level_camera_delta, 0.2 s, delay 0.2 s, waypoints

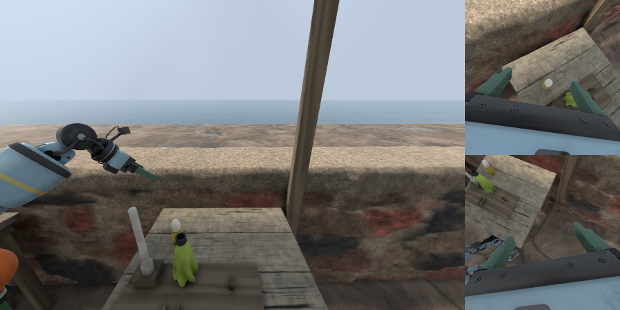R 428 92 154, -27 81 52, 80 -10 58, 110. L -315 249 503, 46 74 49, 74 -1 -67, 110. Base. Head 24 20. Camera 584, 0 34 94, 100 0 0

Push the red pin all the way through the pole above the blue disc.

R499500500500500500500 L498496494501505504460 B500500500 E497503
